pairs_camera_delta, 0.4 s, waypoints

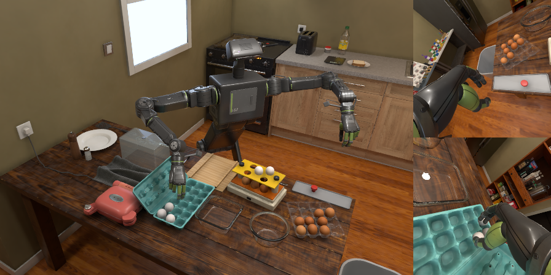R -127 263 1546, -12 87 47, 16 49 -86, 43, tips 15 18 125, 24 76 126, 6 76 125, -10 40 66, -21 39 59. L 677 21 1625, -1 85 52, -5 -52 85, 34, tips 15 -22 124, 24 -71 125, 6 -71 125, -10 -40 66, -21 -39 60. Base. Camera 1910, 1 -86 -52

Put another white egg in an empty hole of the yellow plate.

R: position x=-50 y=+27 z=-2 rotation rx=+1.2 ry=-1.6 rz=+0.2 grip=-1 thumb thumb_x=+0 thumb_y=+0 thumb_z=+0 index index_x=+0 index_y=+0 index_z=+0 middle middle_x=+0 middle_y=-1 middle_z=+0 ring ring_x=+0 ring_y=+0 ring_z=+0 little little_x=+0 little_y=+0 little_z=+0 | L: position x=+0 y=+0 z=+0 grip=-1 thumb thumb_x=+0 thumb_y=+1 thumb_z=+0 index index_x=+0 index_y=+0 index_z=+0 middle middle_x=-1 middle_y=+0 middle_z=+1 ring ring_x=+0 ring_y=+0 ring_z=-1 little little_x=-1 little_y=+0 little_z=-1 | base forward=+0 left=+0 turn_left=+0.0
